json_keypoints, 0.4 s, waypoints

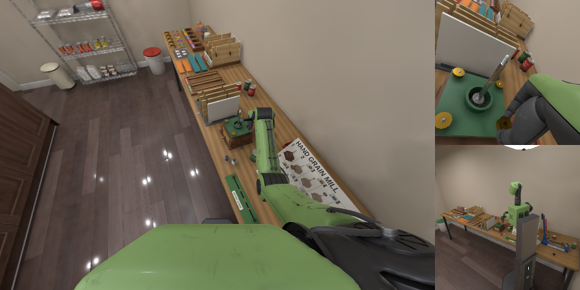R 645 -179 168, 0 0 -100, 100 -7 0, 9, tips 15 29 124, 15 63 126, 7 45 62, -10 42 56. Base. Head 0 58. Camera 120 -1 803, 53 0 -85, 0 -100 0
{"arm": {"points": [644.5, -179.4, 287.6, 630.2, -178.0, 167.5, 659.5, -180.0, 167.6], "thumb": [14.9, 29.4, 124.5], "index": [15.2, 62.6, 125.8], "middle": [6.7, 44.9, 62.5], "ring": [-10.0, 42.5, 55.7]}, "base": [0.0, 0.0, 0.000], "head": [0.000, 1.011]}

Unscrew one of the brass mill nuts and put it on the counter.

{"arm": {"points": [554.6, -121.8, 264.9, 544.9, -123.0, 144.9, 564.8, -121.1, 144.9], "thumb": [15.9, 40.1, 121.8], "index": [17.0, 50.4, 122.2], "middle": [6.7, 44.9, 62.4], "ring": [-9.9, 42.5, 55.6]}, "base": [-0.1, 0.0, 0.000]}
